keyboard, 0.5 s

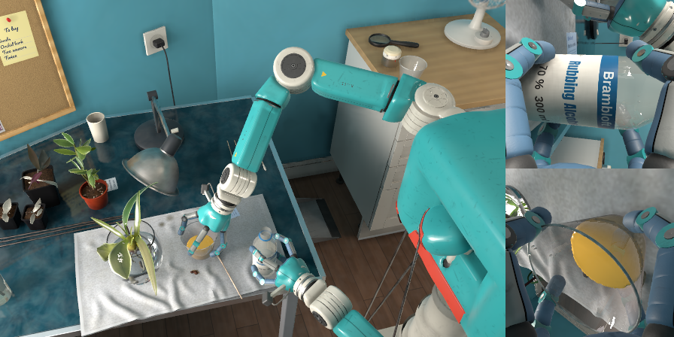R -131 1007 718, -49 84 -23, 83 38 -40, 82, tips 0 -49 123, 44 0 123, 0 46 124, -44 0 123. L 38 969 663, -64 15 75, -59 -72 -36, 79, tips 0 47 123, 45 0 123, 0 -45 123, -40 0 123. Camera 1052, 1 72 70, 100 -1 0

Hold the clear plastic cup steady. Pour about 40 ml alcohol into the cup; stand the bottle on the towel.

R> x15 L> d1 f4 w1 x15
